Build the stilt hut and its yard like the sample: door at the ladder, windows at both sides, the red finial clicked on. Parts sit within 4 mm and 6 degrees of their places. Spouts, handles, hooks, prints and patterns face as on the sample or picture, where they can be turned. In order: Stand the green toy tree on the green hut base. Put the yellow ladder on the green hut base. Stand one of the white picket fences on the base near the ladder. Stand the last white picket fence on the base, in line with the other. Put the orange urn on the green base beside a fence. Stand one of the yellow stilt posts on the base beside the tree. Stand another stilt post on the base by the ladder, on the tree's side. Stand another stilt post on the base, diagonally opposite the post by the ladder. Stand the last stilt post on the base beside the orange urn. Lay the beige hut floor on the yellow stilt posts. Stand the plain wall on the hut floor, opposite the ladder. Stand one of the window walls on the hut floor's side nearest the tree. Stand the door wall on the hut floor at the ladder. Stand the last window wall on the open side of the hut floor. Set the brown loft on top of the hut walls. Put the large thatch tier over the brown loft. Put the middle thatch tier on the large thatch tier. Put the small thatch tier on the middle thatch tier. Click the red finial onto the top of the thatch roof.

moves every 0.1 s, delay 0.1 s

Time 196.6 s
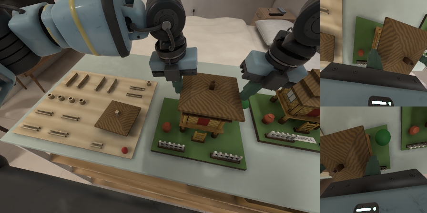C552 R557574315488599511598514483000e621530257 L514576325523597506596478480000e425531310 E512551

R493510500 L506510498e499505500
R494506500 L506506498500500497500
L506503498
hold
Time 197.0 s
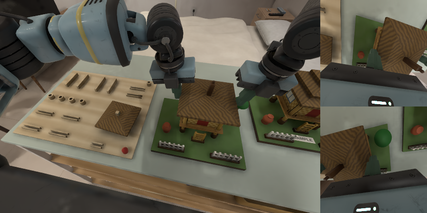C552 R557578316488599511598514483000e621531257 L514581325524597506596478480000e425533310 E511551

R493502500
hold
R494502500 L505501498
R498502499 L501501499
R503502498 L496501500
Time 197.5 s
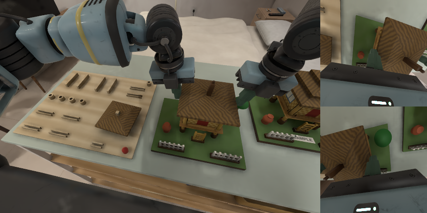C552 R557578316487598512598515483000e621531257 L513581325524597506595477480000e425533311 E512551

R507501497 L493500502
R509500497 L491499503
R507499498 L494499501
hold
